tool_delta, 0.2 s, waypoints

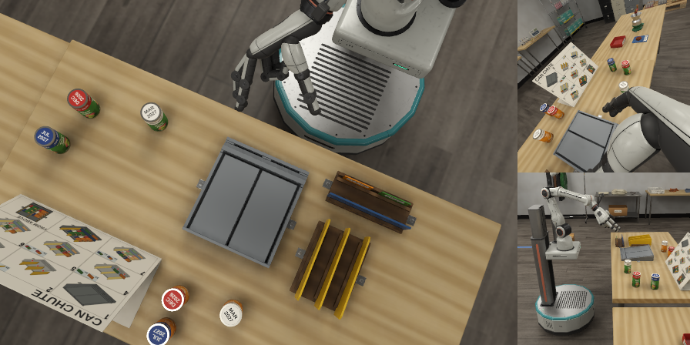R 42 918 296, 7 61 -79, -93 33 18, 136, tips 21 -16 175, 34 147 178, 9 149 178, -14 57 94, -30 55 85. Base. Camera 1220, 1 99 16, 100 -1 0

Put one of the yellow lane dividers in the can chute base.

R486506512t500500500i499502499m500500500r500500500l500500500 B500500500
